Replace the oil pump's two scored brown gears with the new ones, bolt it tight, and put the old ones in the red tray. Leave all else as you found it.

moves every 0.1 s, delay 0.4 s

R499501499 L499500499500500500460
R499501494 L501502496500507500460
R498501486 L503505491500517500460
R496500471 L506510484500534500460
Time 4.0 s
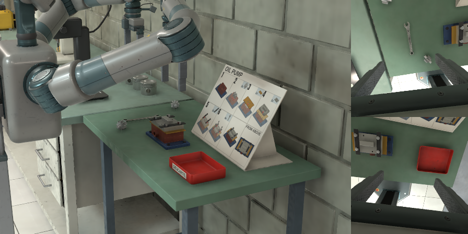C518 R499620701500600500542500409128e505566617 L457622812500600500542500409128e382569849

R494500456 L509514477500549500460e520509498
R493500445 L510517472500560500473e525510496
R493500441 L511518469500565500500e527510495
R493501447 L512519469500567499500e529512494
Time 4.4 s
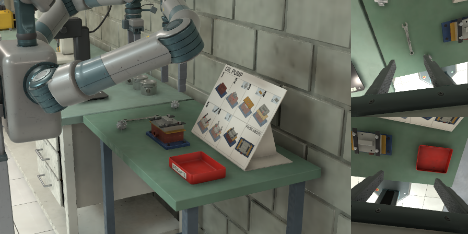C518 R498620697500600500542500409128e504567614 L458623810500600500526500404048e384570849

R494501458 L512519470500567499500e529513494
R496501473 L512519470499567500500e529514493
L512519470499567500500e530515492
L512519470499567500500e530516491
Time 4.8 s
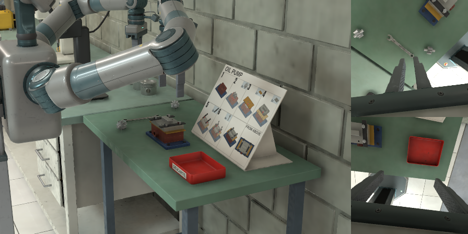C518 R496620679500600501542500409128e499571596 L462629800500600500455500411021e393573848

L512519470500567499500e530516490
R498501500 L512519470500567499500e530516489
L512519470500567499500e530517488
L512519470500567500500e530517487
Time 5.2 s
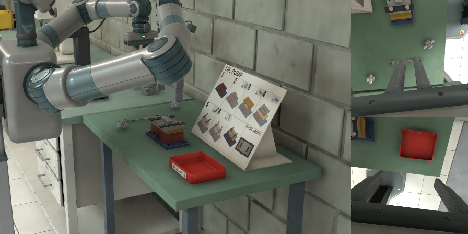C518 R496620672500600500542500409128e496573590 L467636789499600500402499478021e403578845

L512519470499567500500e529517486
L512519470499567500500
L512519470499567500500
L512519470500567499500
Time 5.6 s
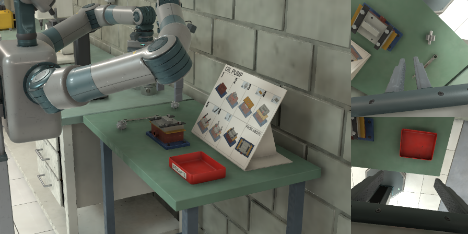C518 R496620672500600500542500409128e496573590 L472642779500600500416499554021e414584841

L512519470500567499500e527517482
L511519470499567499500e525516482
L511519471499567500500e524515481
L509520477499554500500
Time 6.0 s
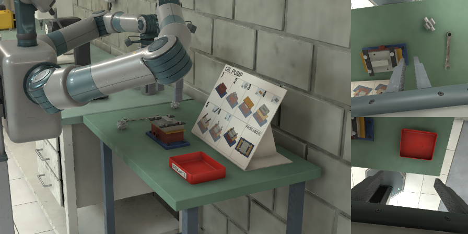C518 R496620672500600500542500409128e496573590 L476648770499600500470500595021e424590836

L505521486500533499500
R499500500 L502517494
hold
hold
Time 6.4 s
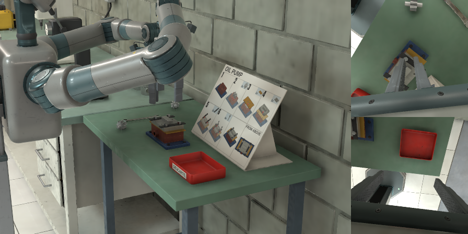C518 R496620672500600500542500409128e496573590 L480654760499600500545500590021e432596829

L499501500500500500500
hold
hold
hold
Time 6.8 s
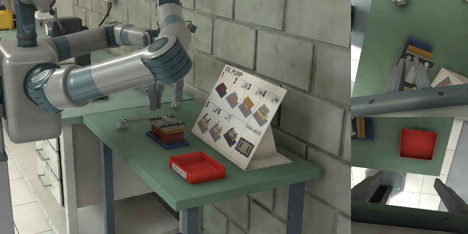C518 R496620672500600500542500409128e496573590 L481658759500600500555500584021e433599829

hold
R498500500 L498500500
R497501500
L498501501
L498501501
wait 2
R499500500
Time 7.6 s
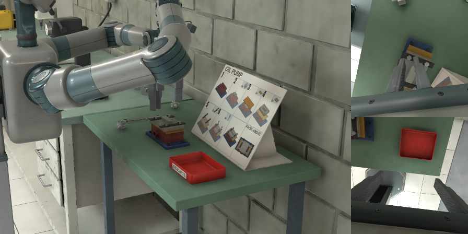C518 R495620672500600500542500409128e496573590 L481658759500600500555500584021e433599829

L499504499
L499508499
L498514499500501500500
L498518500
L498520500
L498518500
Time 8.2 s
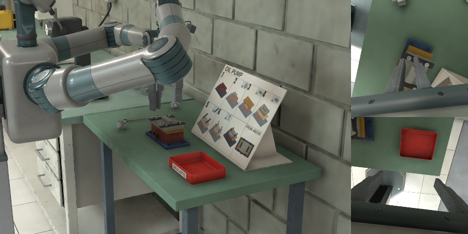C518 R495620672500600500542500409128e496573590 L480659759500600500555500584021e433599829

L499513500
L499507500
L499504500
hold
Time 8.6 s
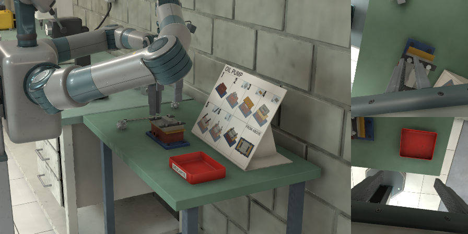C518 R495620672500600500542500409128e496573590 L480665759500600500556500583021e434603829

L499501500
hold
hold
L499500500499500500479
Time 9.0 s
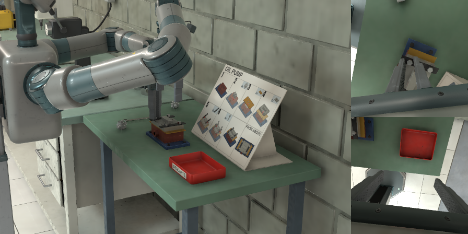C518 R495620672500600500542500409128e496573590 L480667759500600500556500583021e434604829

hold
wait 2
L499501500500488500500
L499501500500466500500
L499501500500445500500
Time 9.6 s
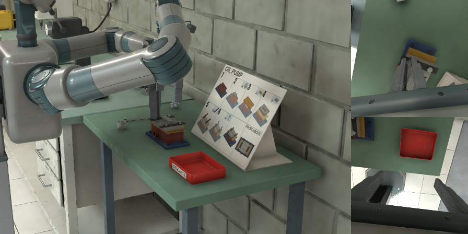C518 R495620672500600500542500409128e496573590 L480667759500600500556500583012e433605829

L499501500500433500500e499494501
L499501500501430500500
L499501500501429500500
L499501500501429500500
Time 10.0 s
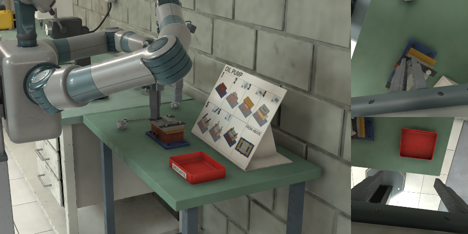C518 R495620672500600500542500409128e496573590 L480667759500600499518501598012e433605829

L499501500500429500500
L498501500500429500500e500493499
L498501500500429500500
L498501500500429500500
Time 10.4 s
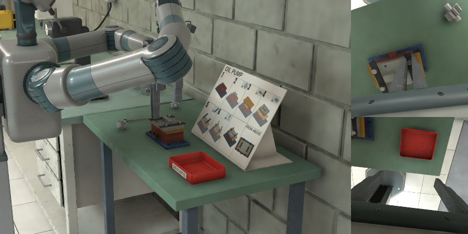C518 R495620672500600500542500409128e496573590 L480667759500600500448500585012e433603829

L498501500500429500500
L498501500500429500500
L498501500500429500500e501494498
L498501500500429500500
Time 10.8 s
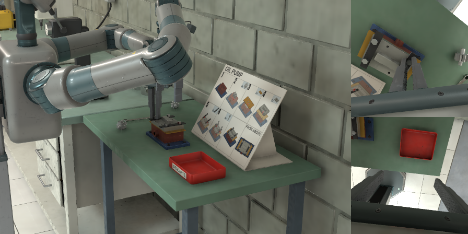C518 R495620672500600500542500409128e496573590 L480667759500600500402500518012e433601829

L498501500500429500500
L498501500500429500500
L498501500500429501500e501494498
L498501500500429501500
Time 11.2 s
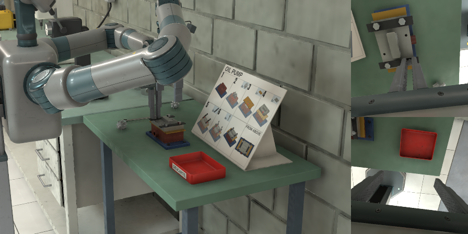C518 R495620672500600500542500409128e496573590 L480667759500600500427500431012e433599829

L498501500500429500500
L498500500500429500500
L498500500500429500500e499493500
L498500500500429500500
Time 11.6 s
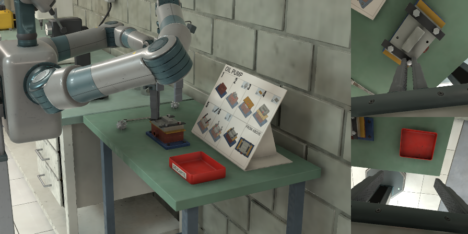C518 R495620672500600500542500409128e496573590 L480667759500600500502500400012e433598829

L498500500500429500500
L498501500500429500500
L498501500500438500500e499493500
L498501500500459500500
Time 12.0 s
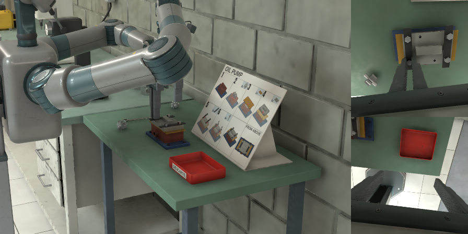C518 R495620672500600500542500409128e496573590 L480667759500600500568500427012e433596829

hold
hold
hold
hold
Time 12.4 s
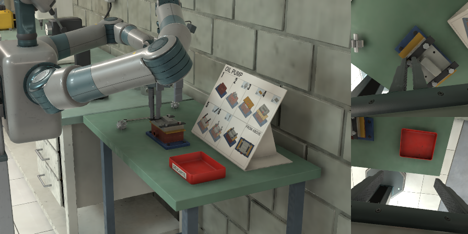C518 R495620672500600500542500409128e496573590 L480667759500600500600500494012e433594828

L498501500500500500510
L498501500500500500509
hold
L500500500
L500500500500510500500
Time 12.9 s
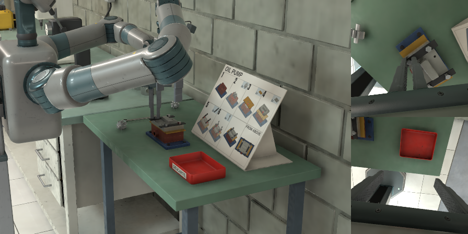C518 R495620672500600500542500409128e496573590 L480667759500600500600500496012e433593828

L500500500500531500500
L499500500499553500500
L499501501499567500500
L499501501500572500500e500505501
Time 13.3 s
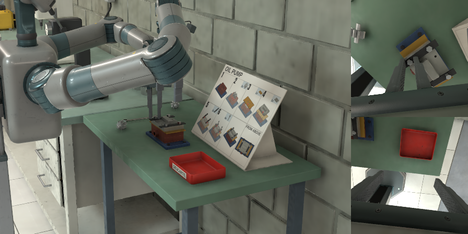C518 R495620672500600500542500409128e496573590 L480667759500600500600500494021e433594828

L499501500500573500500
L499500500500573499500
L499500500500572500500
L499500500500572500500e501504500
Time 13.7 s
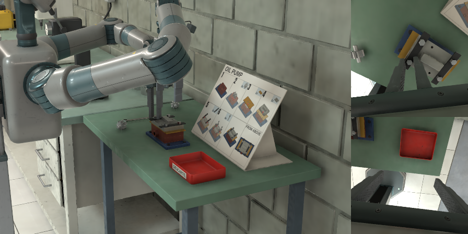C518 R495620672500600500542500409128e496573590 L480667759499600500574500433021e433596829

L499501500500573500500
L499501500500573500500
L499501500500573500500
L499501500500572499500e500502500
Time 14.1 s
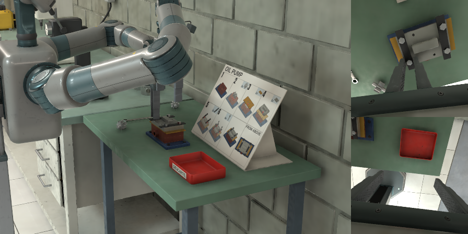C518 R495620672500600500542500409128e496573590 L480667759500600500508500400021e433598829

L499500500500573499500
L499501500500573499500
L499500500500573500500
L499501500500572500500
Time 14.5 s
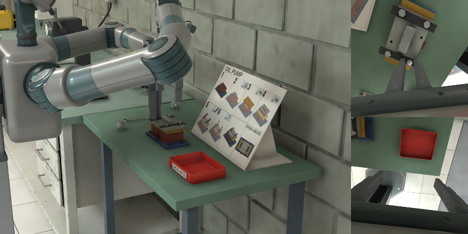C518 R495620672500600500542500409128e496573590 L480667759499600500430500428021e433600829

L499501500500572500500e501503499
L499501500500573500500
L499500500500573500500
L499500500500573500500
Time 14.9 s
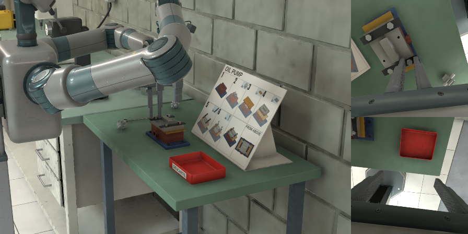C518 R495620672500600500542500409128e496573590 L480667759500600500400500506021e433602829

L499500499499573500500e500503500
L499501500499572500500
L499501500499570500500
L499501500500564499500
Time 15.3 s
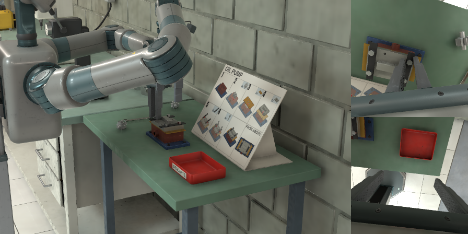C518 R495620672500600500542500409128e496573590 L480667759500600500448500585021e434603829

L499500500500553499500e500500500
L498500500500533499500
L499500501500515500479
hold
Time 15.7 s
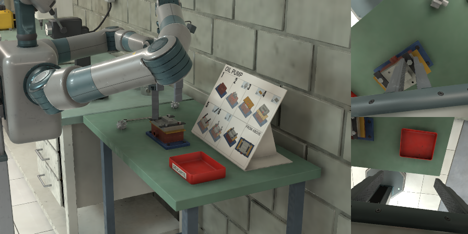C518 R495620672500600500542500409128e496574590 L481667759500600500518500598021e434604829

hold
L499501500
L499501500500493500500
L499501500500473500500
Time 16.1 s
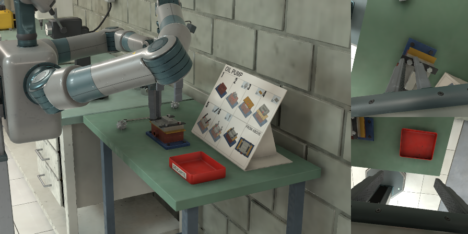C518 R495620672500600500542500409128e496573590 L480667759500600500554500584012e433604829

L499501500500451500500
L499501500500436500500
L499501500500431500500e499495501
L499501500500430500500
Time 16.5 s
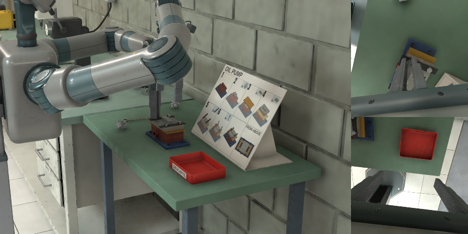C518 R495620672500600500542500409128e496573590 L480667759500600500546500589012e433604829

L499501500500429500500
L499501500500429500500
L499501500500429500500
L499501500500429500500e501494498
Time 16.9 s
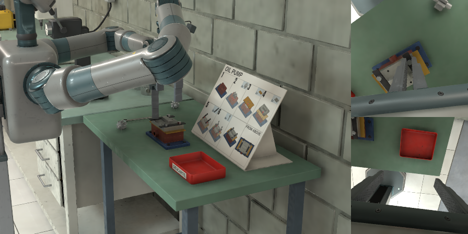C518 R495620672500600500542500409128e496573590 L480667759500600500461500592012e433603829

L499501500500429500500
L499501500500430500500
L499501500500430500500
L499501500500430500500e501493498
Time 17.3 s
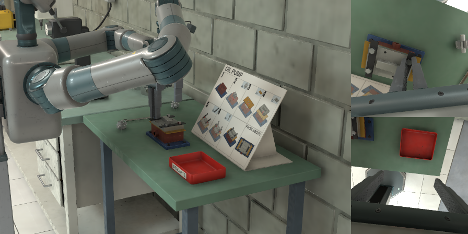C518 R495620672500600500542500409128e496573590 L480667759500600500405500533012e433602829

L499501500500429500500
L499501500500429500500
L499501500500429500500
L499501500500429500500
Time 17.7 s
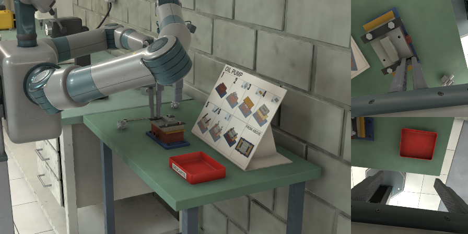C518 R495620672500600500542500409128e496573590 L480667759500600500412500453012e433600829

L499501500500430500500e500493499
L499501500500430500500
L499501500500430500500
L499501500500429500500
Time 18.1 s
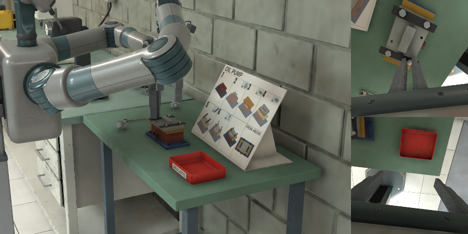C518 R495620672500600500542500409128e496573590 L480667759500600500466500406012e433599829

L499501500500429500500e500493499
L499501500500429500500
L499501500500429500500
L499501500500433500500
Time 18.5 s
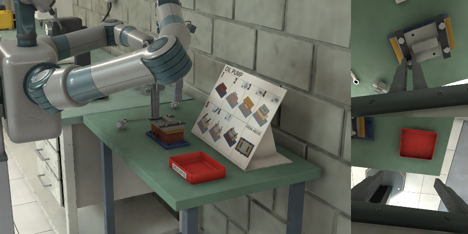C518 R495620672500600500542500409128e496573590 L480666759500600500555500417012e433597829

L499501500500453500500
L499501500500475500500
hold
hold
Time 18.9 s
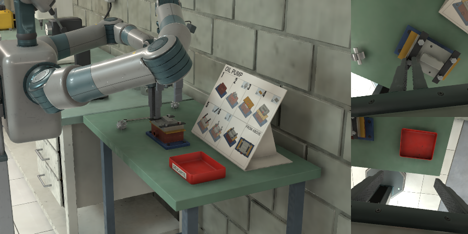C518 R495620672500600500542500409128e496573590 L480666759500600500598500483012e433594829

hold
L499501500500500500510
L499501500500500500509
hold
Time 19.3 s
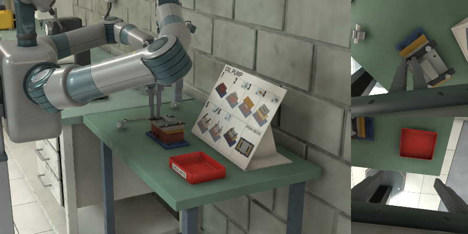C518 R495620672500600500542500409128e496573590 L480666759500600500600500496012e433594828

hold
L499500500500504500500e499498501
L499500500500524500500e500499500
L499500500500547500500
L499501500500564500500
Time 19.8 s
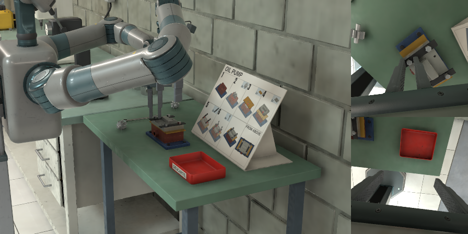C518 R495620672500600500542500409128e496573590 L480667759500600500600500496021e433594828

L499501500499570500500e500506501
L499501500499572500500
L499501501500573500500
L498501499500573500500
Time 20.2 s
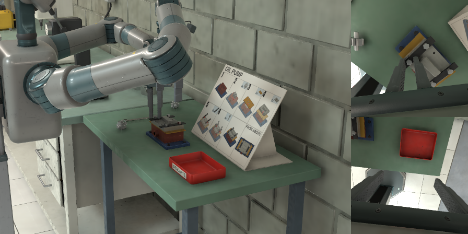C518 R495620672500600500542500409128e496573590 L480666759500600500589501455021e433595828

L499500500500573500500e500504501
L499500500500573500500
L499501500500573500500
L499501500500572499500
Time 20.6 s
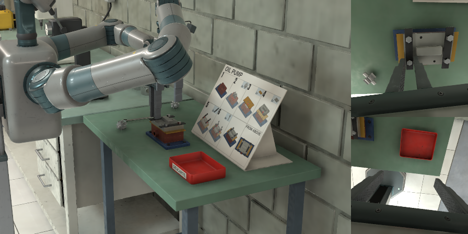C518 R495620672500600500542500409128e496573590 L480667759500600500525500403021e433597829

L499501500500572500500e500505501
L499500501500572499500
L499500500500573500500
L499501500500573500500e501503499
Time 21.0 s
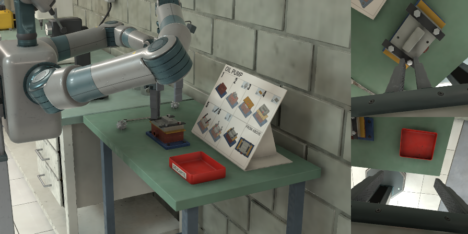C518 R495620672500600500542500409128e496573590 L480667759499600500452500412021e433599829

L499501500500573500500
L499501499500573500500
L499500500500573499500
L499501500500573500500e499503502
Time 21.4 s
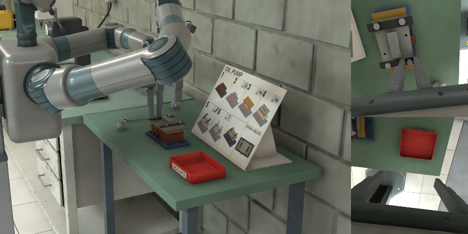C518 R495620672500600500542500409128e496573590 L481666759500600500401500488021e433601829

L498501500499573500500
L499501500500572500500
L499501499500572500500
L499500500500572500500e501502499
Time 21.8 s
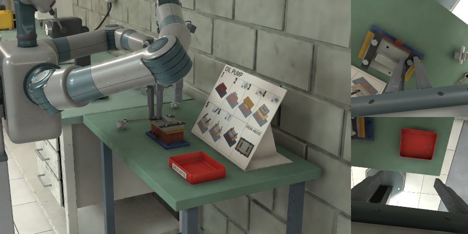C518 R495620672500600500542500409128e496574590 L481666759500600500420500559021e433603829

L499500500499566500500
L499500501499557500500
L499501500499538500500
L499501500500520500479
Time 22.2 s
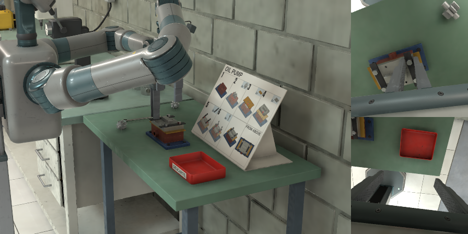C518 R495620672500600500542500409128e496573590 L480667759500600500502500600021e434604829

hold
hold
hold
L499500500500498499500
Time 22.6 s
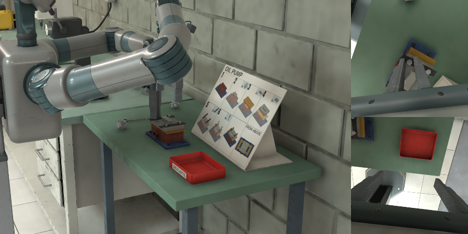C518 R495620672500600500542500409128e496573590 L480667759500600499551501586020e434605829

L499500500500479499500
L499500500500457499500e499495501
L499500500500439500500
L499500500500432500500
L499500500500430500500
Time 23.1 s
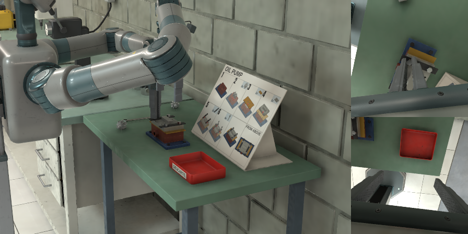C518 R495620672500600500542500409128e496573590 L480667759500600500549500587012e433605829

L499500500500429500500e501494498
L499500500500429500500
L499500500500429500500
L499500500500430500500
